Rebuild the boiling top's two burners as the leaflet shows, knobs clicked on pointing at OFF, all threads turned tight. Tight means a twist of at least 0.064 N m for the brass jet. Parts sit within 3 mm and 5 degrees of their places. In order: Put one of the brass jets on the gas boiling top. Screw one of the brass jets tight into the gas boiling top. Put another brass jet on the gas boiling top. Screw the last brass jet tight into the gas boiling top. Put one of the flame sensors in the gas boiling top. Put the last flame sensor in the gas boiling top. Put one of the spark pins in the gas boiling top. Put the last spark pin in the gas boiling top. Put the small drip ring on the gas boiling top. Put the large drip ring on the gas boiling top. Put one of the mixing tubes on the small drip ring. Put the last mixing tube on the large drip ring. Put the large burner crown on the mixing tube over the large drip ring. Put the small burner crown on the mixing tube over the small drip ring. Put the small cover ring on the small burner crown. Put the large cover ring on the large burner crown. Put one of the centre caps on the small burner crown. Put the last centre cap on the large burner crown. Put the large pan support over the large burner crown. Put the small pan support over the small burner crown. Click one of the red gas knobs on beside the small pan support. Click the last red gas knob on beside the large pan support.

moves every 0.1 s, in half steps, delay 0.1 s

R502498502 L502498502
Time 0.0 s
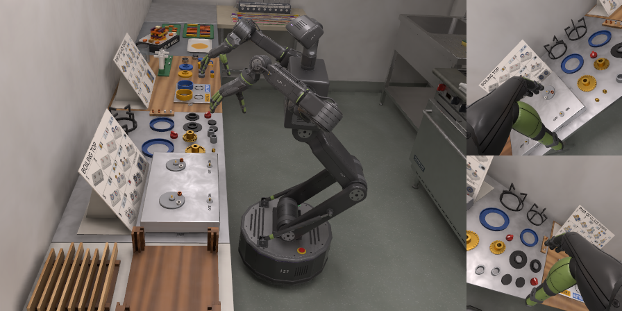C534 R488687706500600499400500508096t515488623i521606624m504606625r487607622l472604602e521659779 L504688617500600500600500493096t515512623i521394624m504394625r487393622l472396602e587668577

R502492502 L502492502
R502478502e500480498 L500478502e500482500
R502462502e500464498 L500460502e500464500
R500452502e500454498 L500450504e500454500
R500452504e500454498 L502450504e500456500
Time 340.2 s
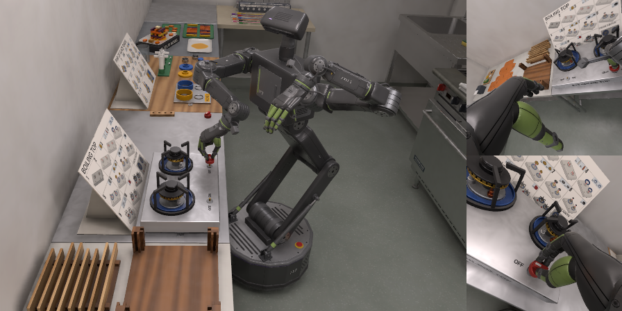C534 R488734606500600500400500494007t515535624i524556626m506558625r490542556l478542551e477676676 L548675571500600501583500555096t515512623i521394624m504394625r487393622l472396602e638656589

hold
hold
R502500504500504502500
R502500504500508502500
R503502506498510502500
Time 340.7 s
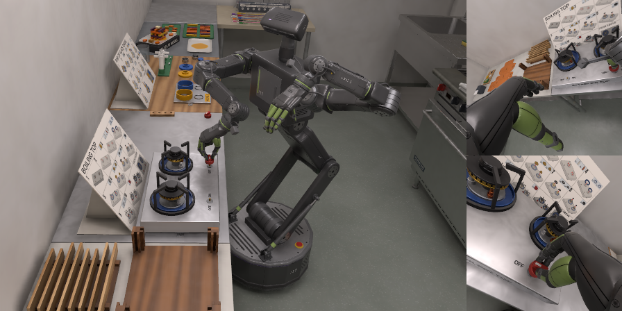C534 R488734606500600500400500495007t515535624i524556626m506558625r490542556l478542551e478676675 L548675571500600501583500555096t515512623i521394624m504394625r487393622l472396602e638657589

R501504506498508502500
R500508504
R500510502500502500500
Rt504523491i497487495r500501499
hold
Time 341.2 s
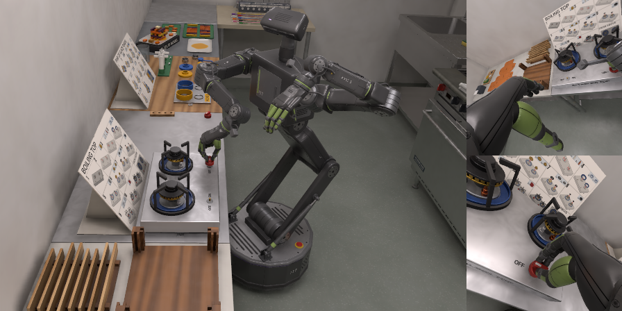C534 R488736606499600499400499500007t515535624i524556626m506557625r490542556l478542551e479678674 L548675571500600501583500555096t515512623i521394624m504394625r487393622l472396602e638657589

hold
hold
hold
R500496504
hold
hold
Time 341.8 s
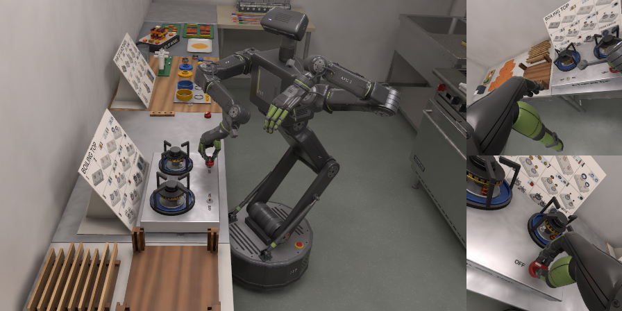C534 R488736606499600499400499501007t515535624i524556626m506557625r490543556l478542551e479678674 L548675571500600501583500555096t515512623i521394624m504394625r487393622l472396602e638657589

R500498504
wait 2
R500506502500502500500
R500514502500504500500
R500516504e504520496
R500516504e502526496
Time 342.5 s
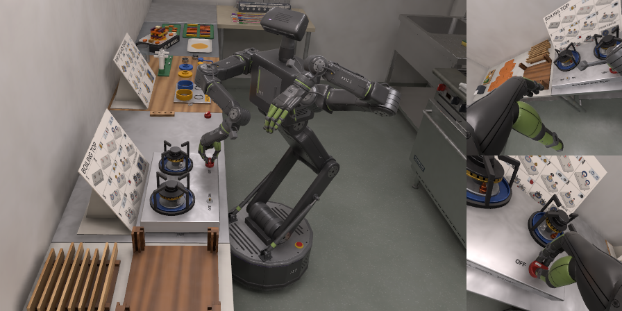C534 R488738606499600500400499502007t515535624i524556626m506557625r490543556l478542551e479679674 L549675571500600501583500555096t515512623i521394624m504394625r487393622l472396602e638657589

R500520504e504528496
R500528504e502530500
R500534502t502523491e506528495
R500542502
hold
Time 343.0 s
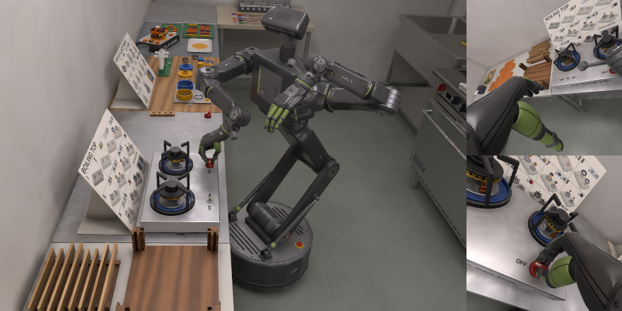C534 R488739606498600498400498503006t515536624i524556626m506557625r490543556l478542551e479683674 L549674572500600500583500555096t515512623i521394624m504394625r487393622l472396602e638657589

hold
hold
R500520504502500500500t501512497i499493498m500494498
R500502504500500500500t501500500i501500500m500499500
R500496504t500498500i500502500m500502500
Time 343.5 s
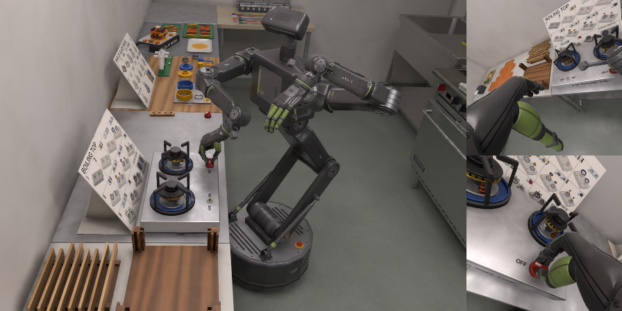C534 R488738606498600497400498503007t515535624i524557626m506558625r490543556l478542551e479683674 L549675571500600501583500555096t515512623i521394624m504394625r487393622l472396602e638657589

R500494504t500496500i500504500m500504500
R502480504t500492499i500511499m500509499r500499502l500499501
R501466508t500492500i499509500r500498506l501497503
R496466533t500496500i499506500m500504500r500499504l500498505
R489472560i499501500l500499503
